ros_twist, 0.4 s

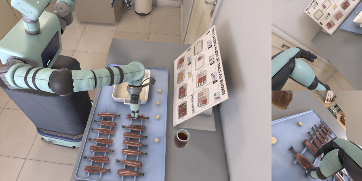R 634 -225 43, 0 0 -100, 8 -100 0, 17, tips 13 18 104, 13 60 105, 6 36 63. L 434 323 225, 0 0 -100, -100 0 0, 81, tips 13 10 103, 18 -89 104, 3 -90 105. Base. Camera 725 -654 827, -12 58 -81, 98 20 0

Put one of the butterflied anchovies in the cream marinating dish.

right_twist: {linear: {x: -0.002, y: -0.001, z: -0.039}, angular: {x: 0.00, y: 0.00, z: 0.00}}
right_gripper: {position: 0.017}
right_thumb: {thumb_x: 0.000, thumb_y: 0.000, thumb_z: 0.000}
right_index: {index_x: 0.000, index_y: 0.000, index_z: 0.000}
right_middle: {middle_x: 0.000, middle_y: 0.000, middle_z: 0.000}
left_twist: {linear: {x: 0.000, y: 0.000, z: 0.000}, angular: {x: 0.00, y: 0.00, z: 0.00}}
left_gripper: {position: 0.081}
left_thumb: {thumb_x: 0.000, thumb_y: 0.000, thumb_z: 0.000}
left_index: {index_x: 0.000, index_y: 0.000, index_z: 0.000}
left_middle: {middle_x: 0.000, middle_y: 0.000, middle_z: 0.000}
cmd_vel: {linear: {x: 0.000, y: 0.000}, angular: {z: 0.000}}
